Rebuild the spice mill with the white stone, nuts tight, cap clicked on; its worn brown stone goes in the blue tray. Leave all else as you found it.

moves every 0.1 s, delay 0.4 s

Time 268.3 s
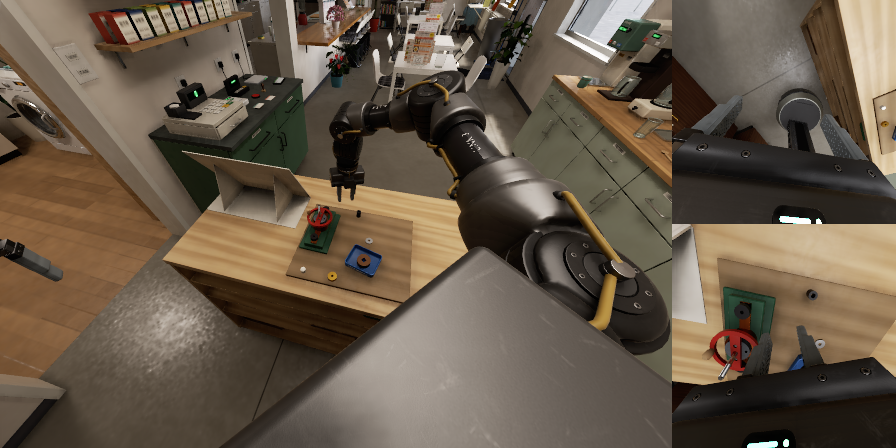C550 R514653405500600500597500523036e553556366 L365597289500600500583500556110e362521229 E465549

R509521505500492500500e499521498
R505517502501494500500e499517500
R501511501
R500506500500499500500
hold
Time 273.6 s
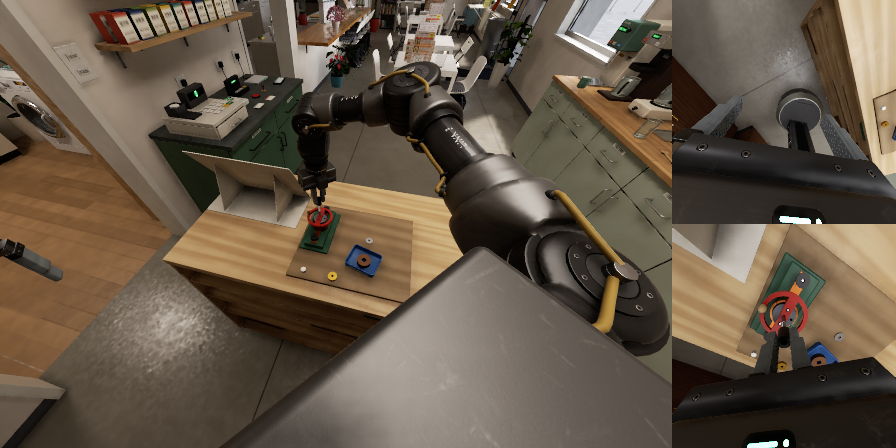C550 R487641390500600500588500547017e538550365 L365597289500600500583500556110e362521229 E465549

R500514501
R500512500
R501509500
R500506500
R500503500
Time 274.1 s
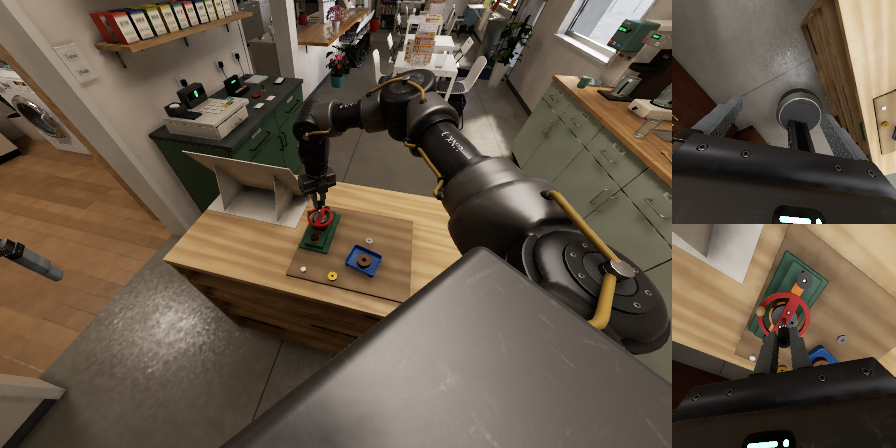C550 R487647390500600499588500547017e537554365 L365597289500600500583500556110e362521229 E465549

hold
hold
R500509500
R500517500
R501517500
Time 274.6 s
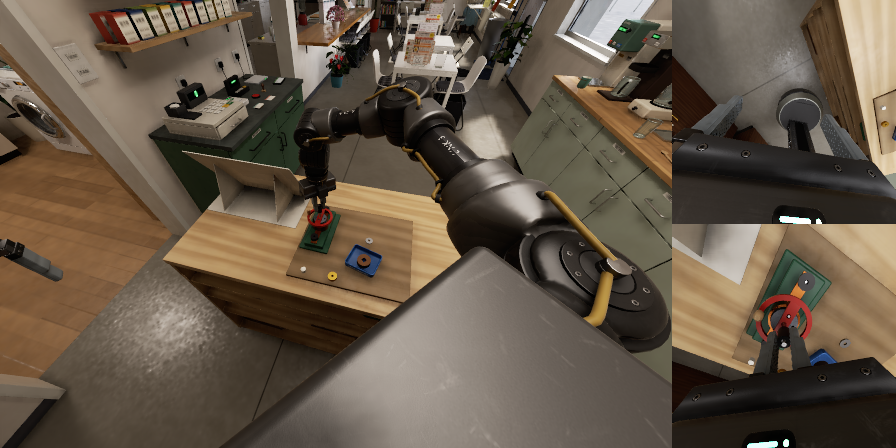C550 R487649390500600500588500547017e537555365 L365597289500600500583500556110e362521229 E465549

R500511500501500500500
R500506500
hold
hold
hold
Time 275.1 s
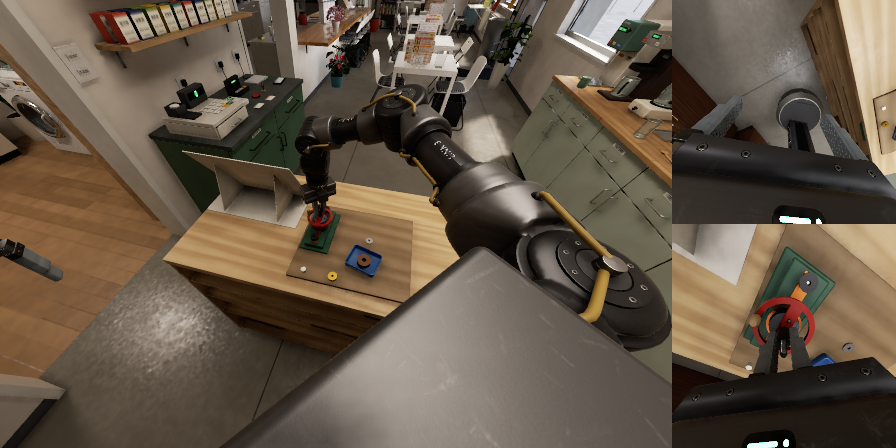C550 R487656390500600500588500547017e536559365 L365597289500600500583500556110e363521229 E465549

R500500500500500500529
hold
hold
hold
hold
hold
